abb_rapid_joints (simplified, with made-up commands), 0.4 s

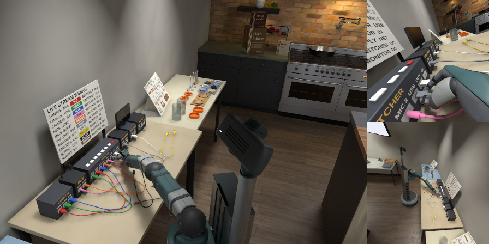R joints 70 82 39 -5 76, 393 -815 901, 77 -42 -47, -52 -85 -8, 3, tips 13 34 124, 17 59 126, 7 45 63. Torso joints 647. Base. Camera 266 827 2043, -17 -86 -48, -98 17 3
MoveAbsJ [70.1,81.6,38.7,-4.9,76.0], v10, fine, tool0;
g_MoveTo 2.9;
Set_thumb [13.2,33.9,124.4];
Set_index [16.7,58.9,126.2];
Set_middle [6.6,44.7,62.8];
Set_torso [647.3];
Set_base [0.0,0.0,0.0];

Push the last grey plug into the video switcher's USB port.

MoveAbsJ [69.6,83.5,33.4,1.4,79.7], v80, fine, tool0;
g_MoveTo 0.0;
Set_thumb [19.4,62.8,112.5];
Set_index [20.8,30.0,112.8];
Set_middle [6.6,44.7,62.6];
